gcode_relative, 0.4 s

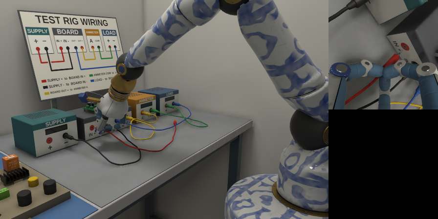R 603 221 46, 55 5 -83, 49 -83 27, 1, tips 0 -8 133, 6 4 130, -7 7 134. Base. Camera -138 631 323, 72 -65 -25, -67 -74 0

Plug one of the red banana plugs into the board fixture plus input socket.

G91 G1 X1.0 Y1.1 Z0.4 A0.0 B-0.7 C0.5 S0.0
